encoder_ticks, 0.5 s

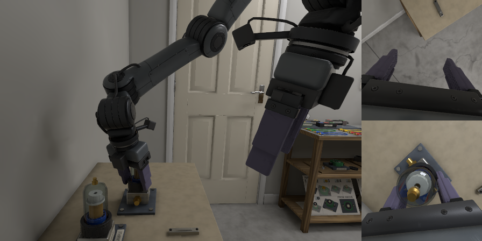R joints 31 5 -44 40 -55 -71 26, 419 -165 68, -17 -29 -94, -86 51 0, 57. L joints -37 17 -35 134 36 -77 138, 202 116 253, 19 -17 -97, -67 -74 0, 94. Torso joints 664. Base. Camera 352 384 344, -9 -98 -19, -100 8 4
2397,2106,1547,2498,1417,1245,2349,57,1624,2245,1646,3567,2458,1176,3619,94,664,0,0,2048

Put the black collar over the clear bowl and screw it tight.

2381,2075,1851,2418,1487,1200,2613,49,1623,2244,1647,3567,2457,1176,3618,94,664,0,0,2048
